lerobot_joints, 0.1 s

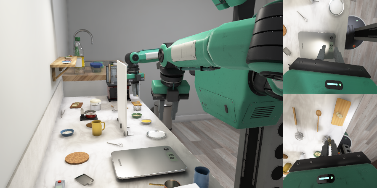R joints 79 110 -82 123 101 -87 81, 310 -537 85, -7 16 -98, -93 -37 0, 9. L joints 111 41 -99 135 -74 68 -9, 371 76 157, -3 -25 -97, -99 17 -1, 30. Torso joints 514. Base. Camera 663 759 405, -28 -93 -23, -96 28 1
{"right_j1.pos": 79.0, "right_j2.pos": 109.5, "right_j3.pos": -82.3, "right_j4.pos": 122.5, "right_j5.pos": 101.4, "right_j6.pos": -87.5, "right_j7.pos": 80.8, "right_grip.pos": 8, "left_j1.pos": 110.6, "left_j2.pos": 40.9, "left_j3.pos": -99.0, "left_j4.pos": 134.6, "left_j5.pos": -74.1, "left_j6.pos": 68.0, "left_j7.pos": -8.8, "left_grip.pos": 27, "t1.pos": 514.1, "forward.pos": 0.0, "left.pos": 0.0, "turn_left.pos": 0.0}

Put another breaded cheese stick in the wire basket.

{"right_j1.pos": 77.9, "right_j2.pos": 108.8, "right_j3.pos": -81.4, "right_j4.pos": 125.8, "right_j5.pos": 100.4, "right_j6.pos": -84.3, "right_j7.pos": 98.7, "right_grip.pos": 7, "left_j1.pos": 110.6, "left_j2.pos": 40.9, "left_j3.pos": -99.0, "left_j4.pos": 134.6, "left_j5.pos": -74.1, "left_j6.pos": 68.0, "left_j7.pos": -8.8, "left_grip.pos": 27, "t1.pos": 514.2, "forward.pos": -0.1, "left.pos": -0.2, "turn_left.pos": 0.0}
